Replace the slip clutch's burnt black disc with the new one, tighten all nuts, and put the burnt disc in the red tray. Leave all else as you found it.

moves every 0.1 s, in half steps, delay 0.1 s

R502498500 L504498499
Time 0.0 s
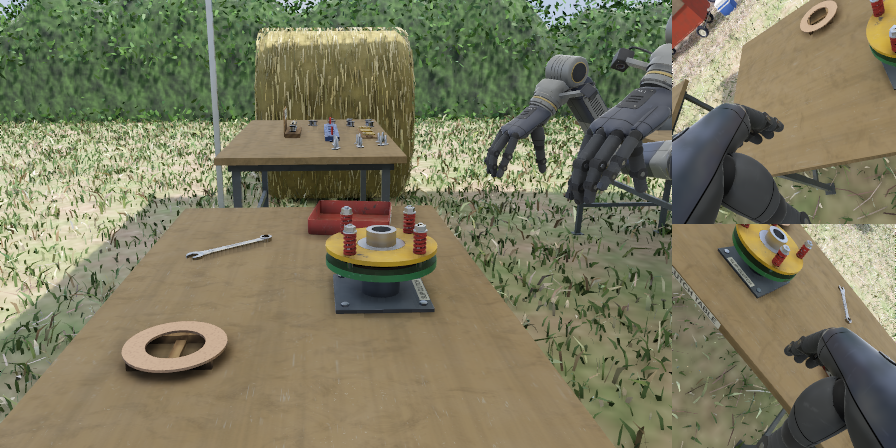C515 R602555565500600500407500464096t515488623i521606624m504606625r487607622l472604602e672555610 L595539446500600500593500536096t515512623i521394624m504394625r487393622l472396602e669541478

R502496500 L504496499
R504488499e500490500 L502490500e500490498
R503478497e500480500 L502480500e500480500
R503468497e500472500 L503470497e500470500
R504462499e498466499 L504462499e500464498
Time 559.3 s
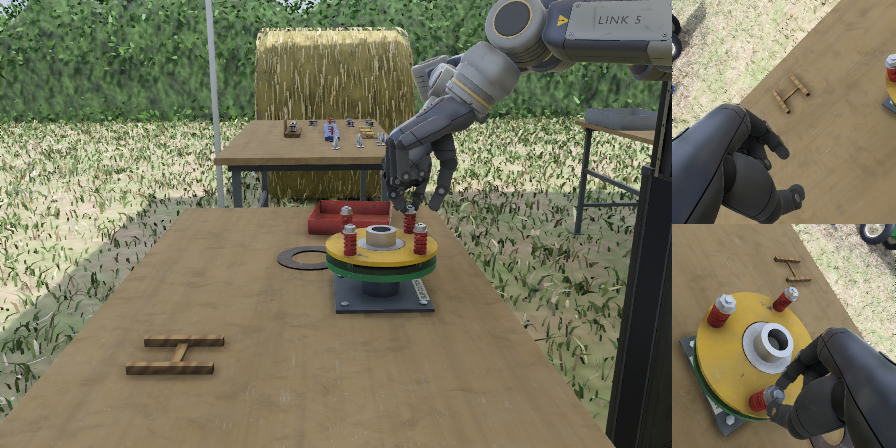C515 R535562515501600500418500443005t514533624i515560625m507545563r490543556l478542551e561508610 L528540434500600500599500487017t515476624i515430625m506457574r490460566l479461560e611490376

Rt501497500i500503500
Rt501495500i500505500m500500501r500500501l500500501
Ri500505500m500498504r500500503l500499503
Rm500499507r500499503l501497504
Rm499499507r500498507l500499504
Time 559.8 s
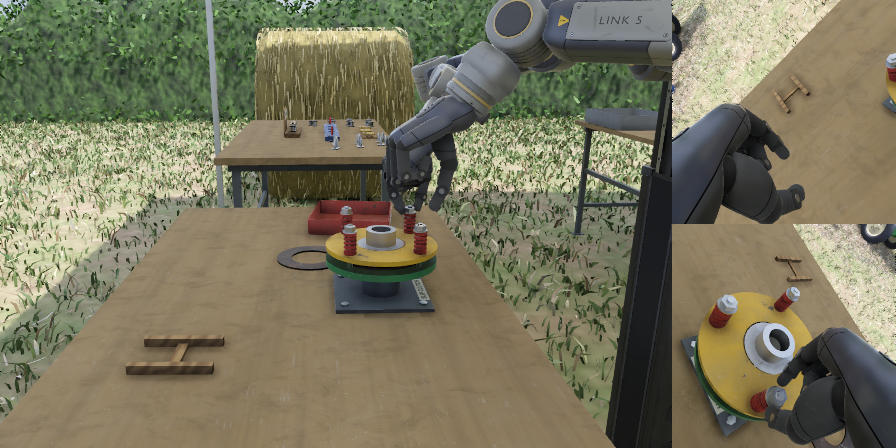C515 R536562515501600500418501443013t515527624i515566625m507544565r490542557l478541552e560508609 L528540434500600500599500487017t515476624i515430625m506457574r490460566l479461560e611490376

Rm499500503l500500502
R502500501500498500500m500500502r500500504l500500502
R502500501500492500500m500500502r500500502
R502498501500478500500r500500502l501500502
R502500501500450500500m500500502
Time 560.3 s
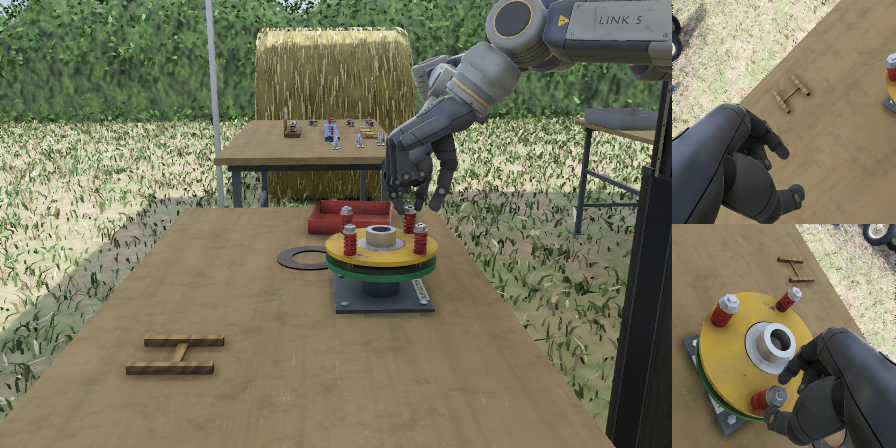C515 R536563515501600500420501440014t515526624i515568625m506543571r490541564l478539556e561508610 L528540434500600500599500487017t515476624i515430625m506457574r490460566l479461560e611490376

R504502501500428500500m500500502l500500502e500408518
R502498501498426500500m500501502
R499496502498436500500l500500501
R498498500498440500500l501500501
R500498500498436500500e499548496
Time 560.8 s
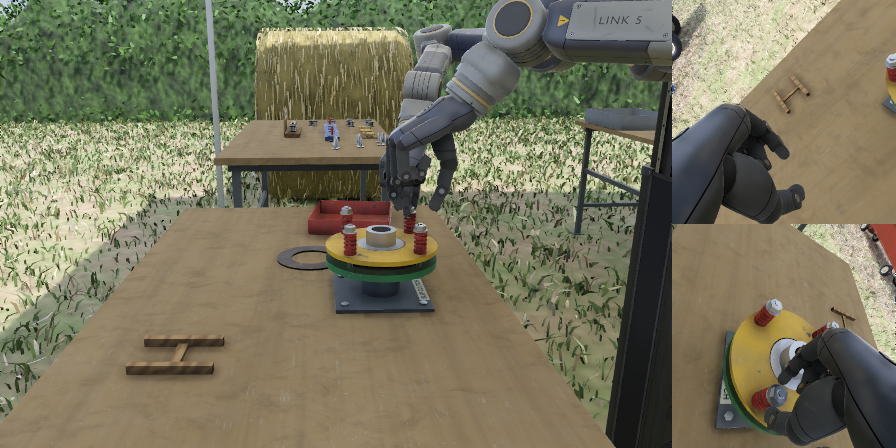C515 R536563515501600501465501406015t515526624i515568625m506543574r490541566l478539559e561489613 L528540434500600500599500487017t515476624i515430625m506457574r490460566l479461560e611490376

R502498500498428499500e498590490
R502500501500420498500
R504500501500410500500
R502498500498404500500
R502500500500402500500e443504427
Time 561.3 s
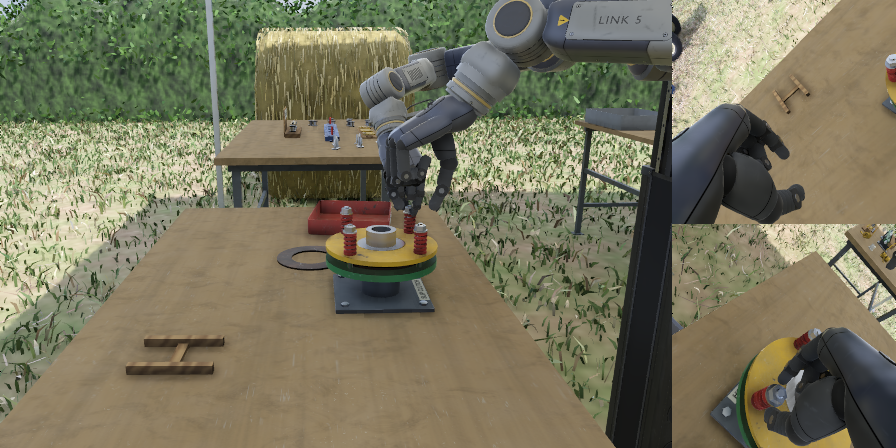C515 R536563515501600500535500406015t515526624i515568625m506544574r490541566l479539559e556504607 L528540434500600500599500487017t515476624i515430625m506457574r490460566l479461560e611490376

R502500500500400502500
R502498501500400500500e446486414
R502498501500408500500e453472419
R502498501500444500500
hold
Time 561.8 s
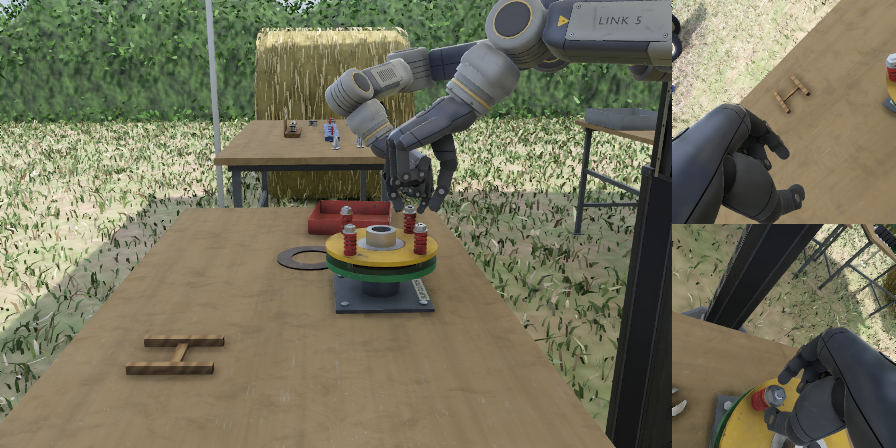C515 R536562515501600500596499472015t515526624i515568625m506544574r490541566l479539559e542502586 L527540434500600500599500487017t515476624i515430625m506457574r490460566l479461560e611490376

hold
hold
hold
hold
R500500502
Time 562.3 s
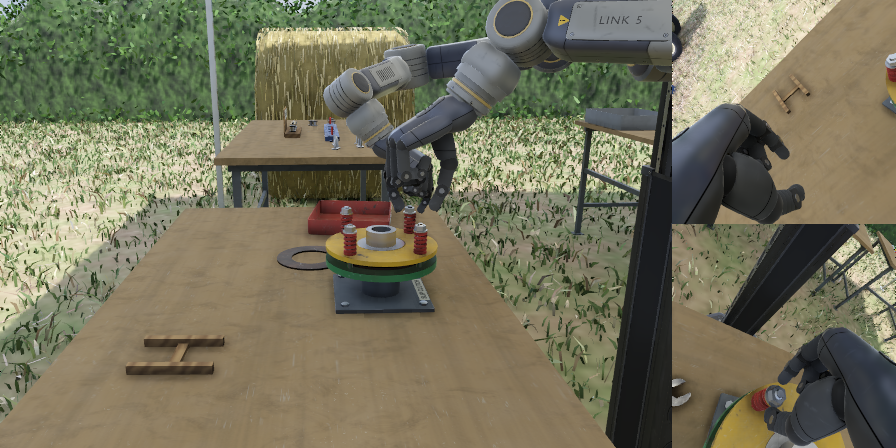C515 R536562515501600500598499479015t515526624i515568625m506544574r490541566l479539559e541501584 L528540434500600500599500487017t515476624i515430625m506457574r490460566l479461560e611490376

hold
hold
hold
Rt500505500i500495500
hold
R502498501500506500500t500505500i500495500
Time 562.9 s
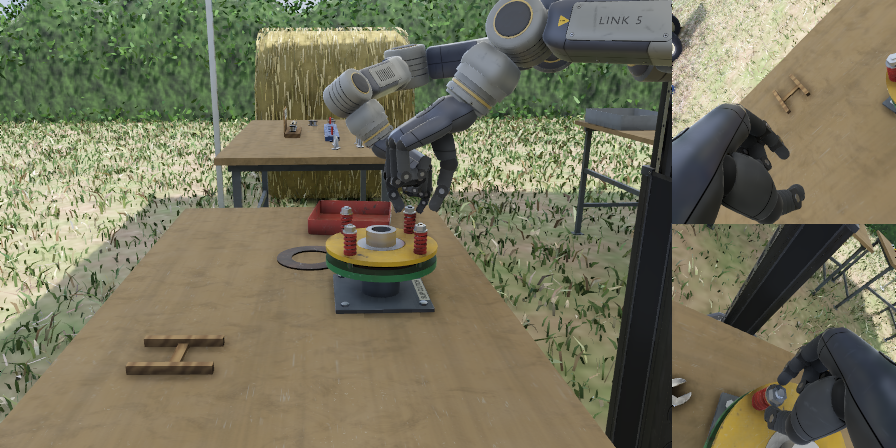C515 R535562515501600500598499479011t515528624i515565626m506544574r490541566l479539559e541501584 L528540434500600500599500487017t515476624i515430625m506457574r490460566l479461560e611490376

R502498501500520500500t500504500i500497500
R502500501500552502500t500504500i499500500e522502546
R502502501500582502500t500501500i500499500
R503500503500594500500t501506498i501492498m500500499r500500499l500500499e548508581
R503500503498598500500i502490498m500500497r500500498l500500498e555498581
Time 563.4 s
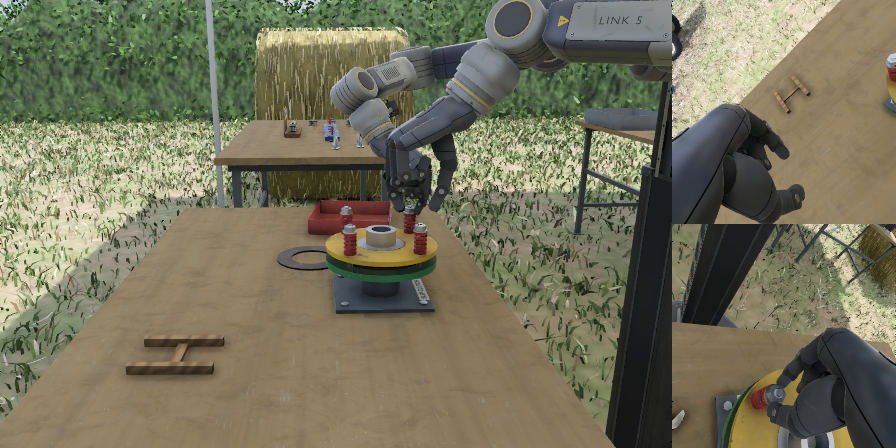C515 R535562515500600501578500437007t514532625i515563626m506544574r490541566l479539559e546502593 L527540434500600500599500487017t515476624i515430625m506457574r490460566l479461560e611490376

R503500503500598500500t503509497i501490497r500500497l500500497
R503500503500596500500t505510497m500500497r500500497e550476562
R503500503500586502500t505511497i501491497m500500497r500500497l500500498
R500500502500576502500t505512497i502490497m500500497r500500497l500501498
R500502502500572500500
